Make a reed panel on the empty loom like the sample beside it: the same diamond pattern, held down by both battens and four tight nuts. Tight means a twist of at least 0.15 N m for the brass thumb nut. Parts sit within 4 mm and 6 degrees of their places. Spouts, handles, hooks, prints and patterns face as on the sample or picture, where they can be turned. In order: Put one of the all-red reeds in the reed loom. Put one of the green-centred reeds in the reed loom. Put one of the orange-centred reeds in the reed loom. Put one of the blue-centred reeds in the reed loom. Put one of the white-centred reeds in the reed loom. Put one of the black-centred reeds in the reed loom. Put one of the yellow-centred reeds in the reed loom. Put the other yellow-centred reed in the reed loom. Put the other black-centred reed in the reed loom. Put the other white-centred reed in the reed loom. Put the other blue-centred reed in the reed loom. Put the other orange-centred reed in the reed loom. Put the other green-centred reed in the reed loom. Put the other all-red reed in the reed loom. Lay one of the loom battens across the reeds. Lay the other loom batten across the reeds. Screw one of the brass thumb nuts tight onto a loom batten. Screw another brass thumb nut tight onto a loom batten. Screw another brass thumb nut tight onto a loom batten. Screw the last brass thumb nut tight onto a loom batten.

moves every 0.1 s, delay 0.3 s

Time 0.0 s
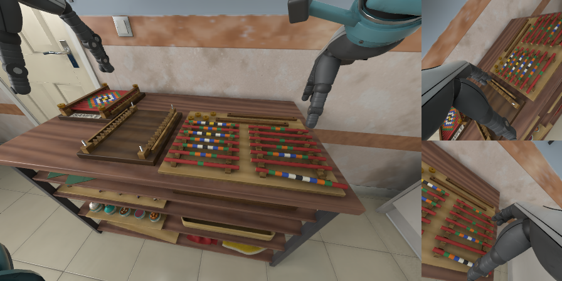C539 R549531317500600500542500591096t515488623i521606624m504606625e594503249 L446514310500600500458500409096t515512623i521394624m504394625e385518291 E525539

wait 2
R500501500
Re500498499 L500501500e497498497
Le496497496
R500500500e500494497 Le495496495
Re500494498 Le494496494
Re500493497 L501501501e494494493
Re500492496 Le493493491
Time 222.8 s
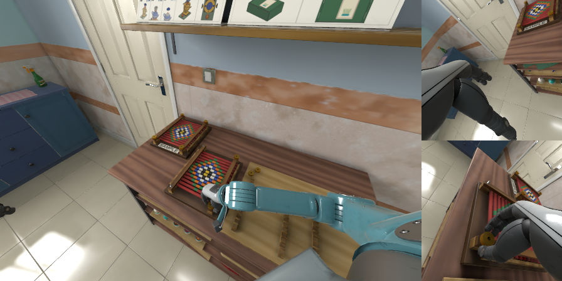C541 R501636316500600500436500577026t515526624i524567625m507567625e590595292 L393580271500600500538500407096t515512623i521394624m504394625e374540181 E478541

R499500500500543500500t503529489i498487496m499488495
R499500500500555500500t505535485i497483494m499485493e447533477
R498499501500555500500
R498499500501536499500t506534485i498482494m500485494
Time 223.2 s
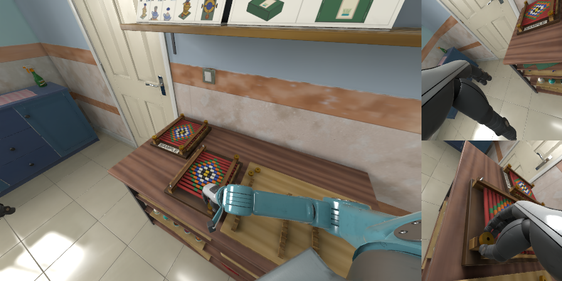C541 R501636316500600499462500592020t514529624i524565625m506565624e582602287 L393580271500600500538500407096t515512623i521394624m504394625e374540181 E478541

Rt506532487i498484495m500487495
R499499501500503500500t506528489i498486495m500488495
Rt506524491i498488496m500490496
Rt506519494i498490497m500492497
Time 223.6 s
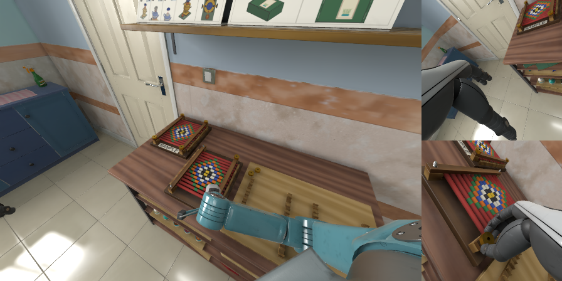C541 R501636316500600500513500599019t513530623i524564625m506564624e567609281 L393580271500600500538500407096t515512623i521394624m504394625e374540181 E478541

Rt503510498i499495499m500496499
R498499501501499500500t499500500i499500500m500499500
Rt499500500i500501500m500501500
R498500501500499501500t500500499i500502500m500502500
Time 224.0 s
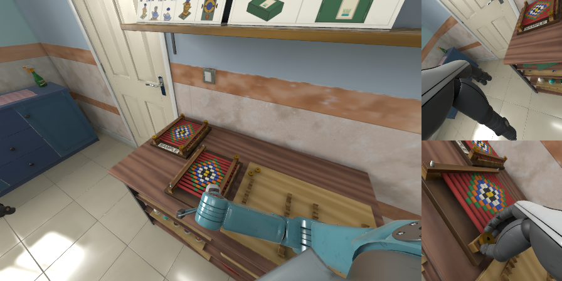C541 R501636316500600499514501599021t514529624i524565625m506565624e567609281 L393580271500600500538500407096t515512623i521394624m504394625e374540181 E478541

R504499497t500500499i500502500
R514499491500500500500t501499500i500503500m500502500
R518499486t501495500i500504500m500505500
R513500483t502495500i500502499m500504500
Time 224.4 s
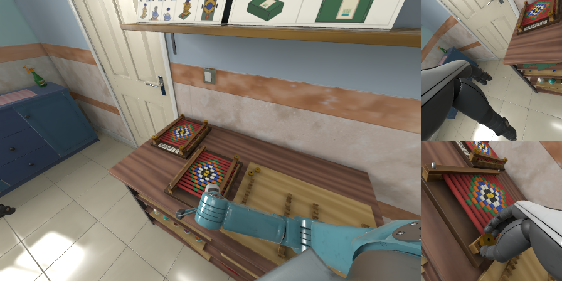C541 R501636316499600500512500599025t512527624i524567625m506567625e568609281 L393580271500600500538500407096t515512623i521394624m504394625e374540181 E478541

R505500482t502497500i499499499m500502500e505501495
R497501482
R487500482t501500501i499494500
R476500482i501493500
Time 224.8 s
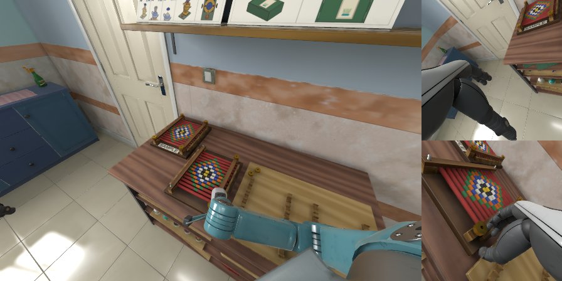C541 R506636310499600500513500599036t514523624i524577626m507571625e573609278 L393580271500600500538500407096t515512623i521394624m504394625e374540181 E478541

R470500492i501493499e469508488
R471500507i501496499e468507486
R479500518e475504491
R488501521i501502501m501505502
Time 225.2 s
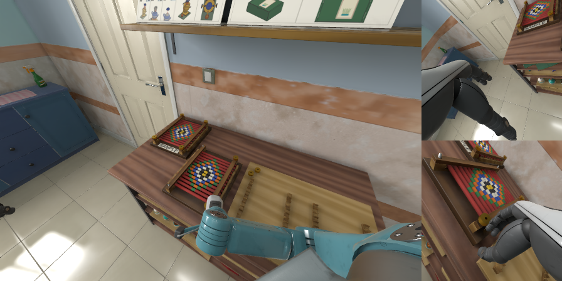C541 R499636304500600500513500599032t515523625i523569625m506571625e565612275 L393580271500600500538500407096t515512623i521394624m504394625e374540181 E478541

R497502521i501502501m501511504
R504502520i500502501m501516507
R513501519m502524508
R522502516m502526508
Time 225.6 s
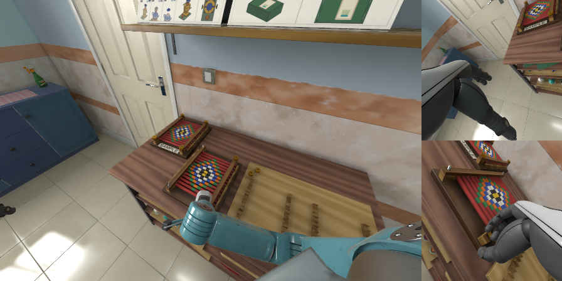C541 R493636310500600499513501599024t515523625i524570625m506555619e558613273 L393580271500600500538500407096t515512623i521394624m504394625e374540181 E478541

R528503509m502529508
R529503499m501529507
R525504490m501528506
R518505487m500524505
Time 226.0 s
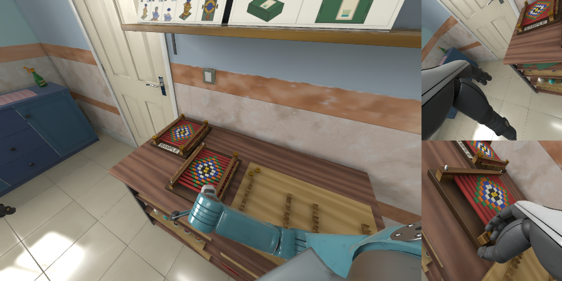C541 R499635315499600500512500599028t515523625i524571626m507562622e564612274 L393580271500600500538500407096t515512623i521394624m504394625e374540181 E478541

R507505485m500515502
R498502484m499493499e499502495
R488500484m500483497e488504492
R479500485m500483497e476507485
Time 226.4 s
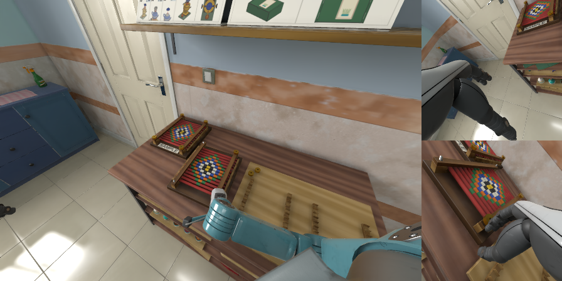C541 R506636309499600500513500599043t515523625i524571626m507590629e571612270 L393580271500600500538500407096t515512623i521394624m504394625e374540181 E478541

R474500493m500489498e470506489
R474500507e472502502
R480500518
R489500520
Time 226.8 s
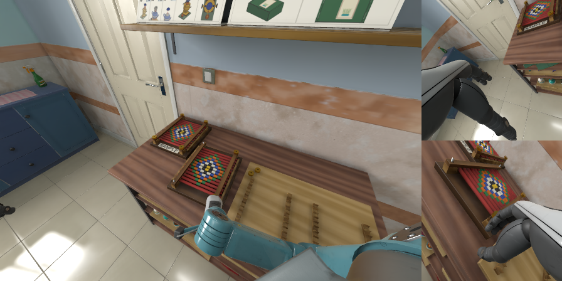C541 R498636304499600500513500599034t515523625i524571626m507573626e563614266 L393580271500600500538500407096t515512623i521394624m504394625e374540181 E478541

R498500517
R504500515
R512500513
R520501511
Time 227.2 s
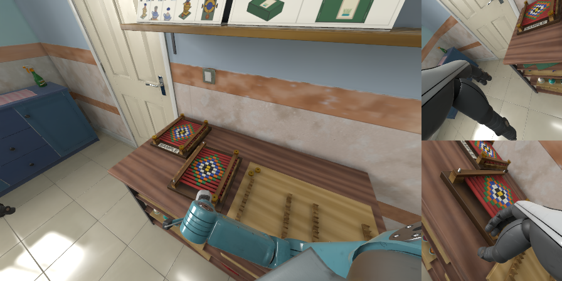C541 R493636311500600500513500599033t515523625i524571626m507571625e557613269 L393580271500600500538500407096t515512623i521394624m504394625e374540181 E478541

R520501507
R514502504
Rm499503501
Rm499504501
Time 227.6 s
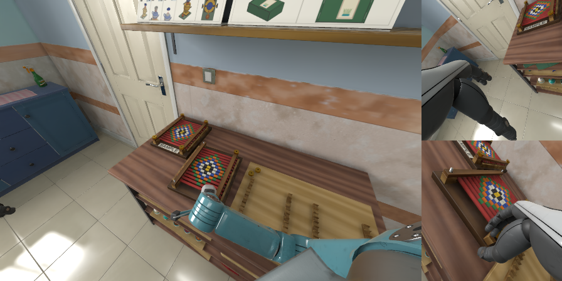C541 R499636316499600500512500599032t515523625i524571626m507568625e563613271 L393580271500600500538500407096t515512623i521394624m504394625e374540181 E478541

Rm499505501
R503500501t500499500i500502500m499507501
R503494501m499508501
R503487501500499500500m498509502
R503486503500492500500t500499500
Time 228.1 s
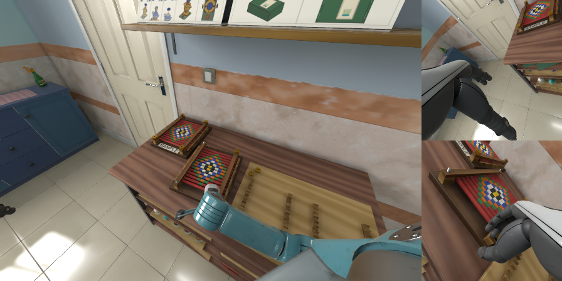C541 R500636316499600500512500599031t515523625i524571626m507568624e563613271 L393580271500600500538500407096t515512623i521394624m504394625e374540181 E478541

R505489505500484500500m499504501e519493514
R507494507500478500500m501498500
R508497509500476500500m501496499
R509499510499476500500
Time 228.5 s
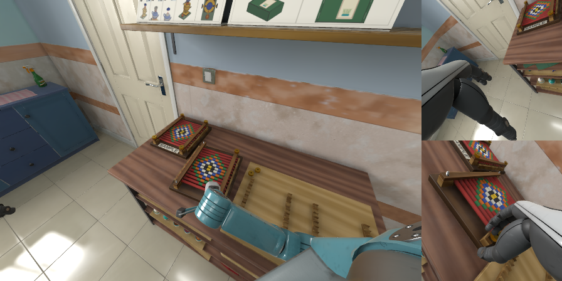C541 R500632317499600500504500600037t515522625i524573626m505577626e566612274 L393580271500600500538500407096t515512623i521394624m504394625e374540181 E478541

R509500511499477500500
R509500511500477500500
R509500510500478500500
R507500507500483500500
